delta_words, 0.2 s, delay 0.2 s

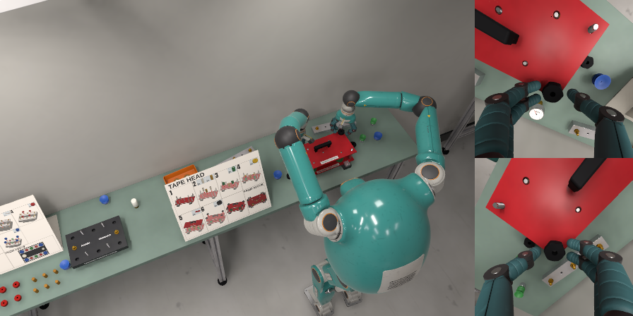R 438 1661 1240, -1 100 0, -91 -1 41, 39, tips 0 -29 145, 12 28 147, -12 28 146. L 210 1661 1146, -1 100 1, -64 0 -77, 40, tips 0 29 145, 12 -28 146, -12 -28 146. Base. Camera 2639, -3 83 55, 100 4 0

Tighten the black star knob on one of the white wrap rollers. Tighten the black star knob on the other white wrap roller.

R up 1 cw 2 close 23t500511500i500488500m500489500 L right 1 up 2 near 1 cw 2 close 23t500488500i500511500m500512500 B500500500
